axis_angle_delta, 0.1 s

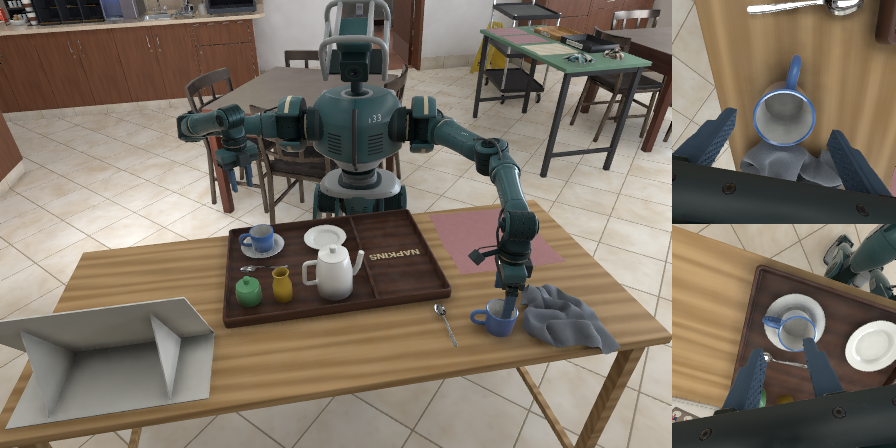R 321 -320 226, 1 0 -100, -71 70 0, 39. L 621 388 104, 0 0 -100, -100 3 0, 93. Base. Camera 1449 109 863, -82 -11 -56, -11 99 -4

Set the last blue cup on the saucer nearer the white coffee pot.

left position: 0.0 0.1 -0.2; rotation: 0.24 -0.31 0.92 0.1
